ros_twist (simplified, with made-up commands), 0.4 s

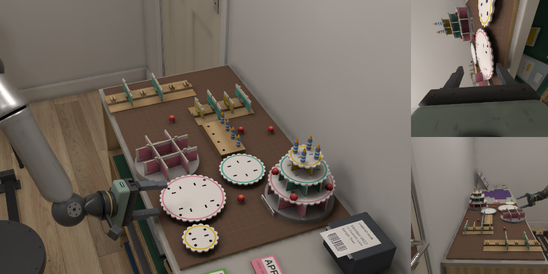R 516 -528 68, 95 11 -29, -29 -3 -96, 76. Base. Camera 274 -1447 1004, 29 73 -62, 93 -36 1

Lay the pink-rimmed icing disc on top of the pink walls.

twist: {linear: {x: 0.018, y: 0.003, z: -0.006}, angular: {x: 0.00, y: 0.00, z: 0.00}}
gripper: {position: 0.076}
cmd_vel: {linear: {x: 0.000, y: 0.000}, angular: {z: 0.000}}
